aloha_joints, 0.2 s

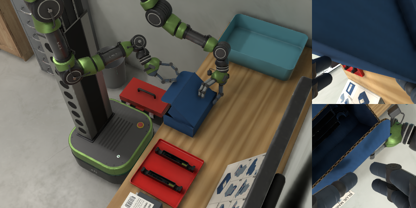R joints -61 -5 97 -52 -90 21, 457 69 190, 94 17 -28, 5 77 63, 16, tips 0 -17 146, 12 16 147, -12 16 146. L joints 3 27 50 25 -63 -129, 628 90 98, -10 -83 -55, 55 41 -73, 78, tips 0 48 145, 12 -48 147, -12 -47 147. Torso joints 759. Base. Camera 1010 -932 1522, -33 49 -80, 86 50 -5
[0.048, 0.473, 0.877, 0.442, -1.107, -2.244, 0.62, 0.000, 0.048, 0.145, 0.012, -0.048, 0.147, -0.012, -0.047, 0.147, -1.071, -0.086, 1.689, -0.900, -1.579, 0.362, 0.13, 0.000, -0.017, 0.146, 0.012, 0.016, 0.147, -0.012, 0.016, 0.146, 0.759, 0.000, 0.000, 0.000]

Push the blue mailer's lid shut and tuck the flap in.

[0.039, 0.435, 0.945, 0.403, -1.098, -2.210, 0.60, 0.000, 0.049, 0.145, 0.012, -0.042, 0.147, -0.012, -0.047, 0.147, -1.073, -0.086, 1.646, -0.900, -1.544, 0.389, 0.12, 0.000, -0.017, 0.146, 0.012, 0.016, 0.147, -0.012, 0.016, 0.147, 0.759, 0.000, 0.000, 0.000]
